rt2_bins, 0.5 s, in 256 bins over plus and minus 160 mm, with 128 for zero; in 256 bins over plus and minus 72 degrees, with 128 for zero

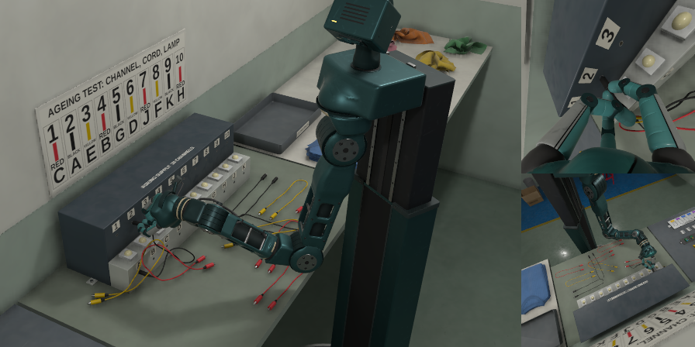R 463 -326 938, 38 -66 -64, -32 56 -77, 17, tips 0 30 106, 8 5 149, -9 5 149. Base. Camera 974 1043 2009, -46 -71 -53, -85 53 3

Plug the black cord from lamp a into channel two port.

0 133 120 126 128 128 128 232 128 128 128 128 128 128 128 128 128 128 128 128
